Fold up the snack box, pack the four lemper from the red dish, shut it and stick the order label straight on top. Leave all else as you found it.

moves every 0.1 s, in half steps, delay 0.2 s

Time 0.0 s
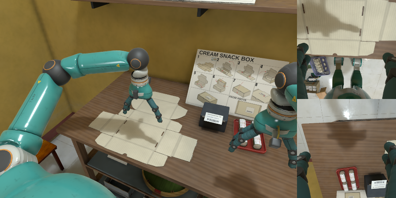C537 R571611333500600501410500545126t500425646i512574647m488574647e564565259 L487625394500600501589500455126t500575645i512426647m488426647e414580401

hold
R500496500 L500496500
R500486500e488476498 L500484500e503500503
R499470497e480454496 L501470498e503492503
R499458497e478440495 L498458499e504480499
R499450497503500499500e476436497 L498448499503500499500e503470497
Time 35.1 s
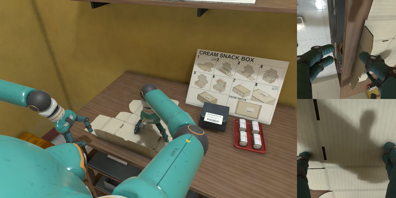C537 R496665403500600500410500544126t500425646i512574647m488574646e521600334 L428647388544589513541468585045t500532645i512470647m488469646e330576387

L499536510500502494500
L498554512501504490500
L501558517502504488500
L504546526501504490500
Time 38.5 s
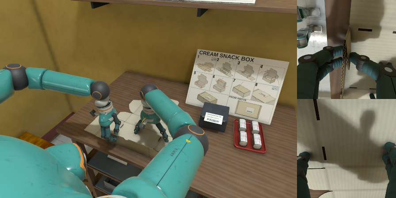C537 R496665403500600500410500544126t500425645i512574647m488574646e522600334 L456655394509599496543500590004t500512642i512491643m488490643e377583400

Lt500496500i500504500m500503500
Lt500500501i500502500m500500501
Lt500502501i500501500m500499501
L504504499t500503501i500499500m500498501
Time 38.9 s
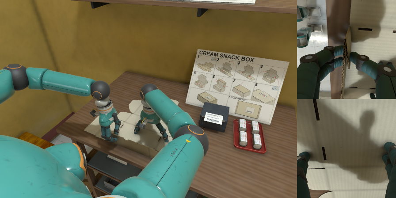C537 R496665403499600500410499543126t500425645i512574647m488574647e522600334 L456655394509599495543500590005t500513643i512491645m488490644e377583400

Lt500501501i500501500m500499501
Lt500501501i500500501
Rm500494503 Lt500501501m500499501
hold
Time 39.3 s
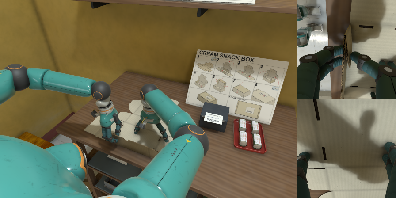C537 R496665403499600500410500543126t500425645i512574646m488574646e522600334 L457655393510599495544500590009t500516645i512490645m488488646e378583400

Rt500506503
hold
Li500501500
Rm500494502 Li500500499
Rt500506502 L501500504t500502500i500498500m500498500
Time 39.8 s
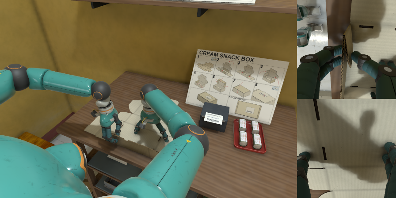C537 R496665403500600500410500543126t500425646i512574647m488574647e522600334 L457655393510599495544500590011t500517645i512489646m488488646e378583400

R499526496 L500500506t500503500i500497500m500497500
L500500508t500504500i500496500m500495500
L497498510t500508500i500489500m500491500
Rt500505502 L496496511t500510500i500487500m500490500
